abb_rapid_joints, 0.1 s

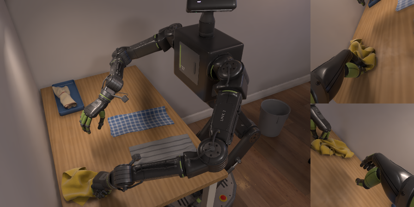R joints 61 34 -75 106 25 -62 57, 549 -50 899, 25 8 -96, 91 33 26, 41, tips 15 19 124, 21 76 126, 4 76 126, -12 75 122, -28 78 109. L joints 60 42 -73 68 100 -46 -45, 580 211 797, 3 -6 -100, -57 82 -7, 0, tips 14 -43 125, 21 -53 126, 4 -47 125, -13 -48 121, -28 -49 109. Torso joints 412. Base. Camera 633 844 1672, -32 -73 -60, -91 42 -4
T_ROB_R: MoveAbsJ [61.2,33.9,-74.6,106.3,24.5,-62.1,57.4], vmax, fine, tool0;
T_ROB_R: g_MoveTo 41.3;
T_ROB_R: Set_thumb [14.8,19.3,124.4];
T_ROB_R: Set_index [21.1,75.6,125.6];
T_ROB_R: Set_middle [3.9,75.7,125.7];
T_ROB_R: Set_ring [-12.2,75.4,122.1];
T_ROB_R: Set_little [-27.7,77.7,109.5];
T_ROB_L: MoveAbsJ [59.8,42.2,-72.7,68.1,99.5,-45.6,-44.9], vmax, fine, tool0;
T_ROB_L: g_MoveTo 0.0;
T_ROB_L: Set_thumb [13.9,-42.8,124.9];
T_ROB_L: Set_index [21.4,-52.9,126.3];
T_ROB_L: Set_middle [4.2,-46.5,124.6];
T_ROB_L: Set_ring [-13.0,-47.6,121.4];
T_ROB_L: Set_little [-27.8,-49.2,108.9];
Set_torso [411.8];
Set_base [0.0,0.0,0.0];

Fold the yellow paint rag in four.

T_ROB_R: MoveAbsJ [61.2,33.8,-74.6,106.2,24.5,-62.0,57.4], vmax, fine, tool0;
T_ROB_R: g_MoveTo 43.9;
T_ROB_R: Set_thumb [14.9,17.8,124.3];
T_ROB_R: Set_index [21.1,76.6,125.6];
T_ROB_R: Set_middle [3.9,76.9,125.6];
T_ROB_R: Set_ring [-12.0,76.4,122.1];
T_ROB_R: Set_little [-27.7,78.7,109.4];
T_ROB_L: MoveAbsJ [59.6,42.1,-72.8,67.8,99.5,-45.6,-45.1], vmax, fine, tool0;
T_ROB_L: Set_thumb [16.4,-61.5,117.3];
T_ROB_L: Set_index [20.0,-39.9,121.3];
T_ROB_L: Set_middle [4.4,-43.6,122.6];
T_ROB_L: Set_ring [-13.0,-47.5,121.4];
Set_base [0.0,-0.1,0.0];
